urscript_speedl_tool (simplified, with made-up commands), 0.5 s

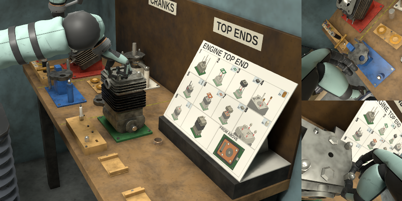R -94 485 1140, 0 100 0, 100 0 -3, 4, tips 13 27 90, 16 49 91, 5 37 54. L -329 430 1402, 18 91 -38, 42 -42 -80, 32, tips 13 -16 105, 20 -61 105, 5 -62 105. Base. Camera 1477, 1 44 90, 100 -2 0

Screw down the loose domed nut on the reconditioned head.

right: speedl(in_tool([0.002, 0.003, 0.001, 0.00, 0.00, -1.20]), a=5)
right: rq_move(232)
right: set_thumb([-0.003, -0.019, 0.007])
right: set_index([-0.002, 0.020, 0.009])
right: set_middle([0.000, 0.000, 0.000])
left: speedl(in_tool([0.000, 0.000, 0.000, 0.00, 0.00, 0.00]), a=5)
left: rq_move(152)
left: set_thumb([0.000, 0.000, 0.000])
left: set_index([0.000, 0.000, 0.000])
left: set_middle([0.000, 0.000, 0.000])
set_base([0.000, 0.000, 0.000])
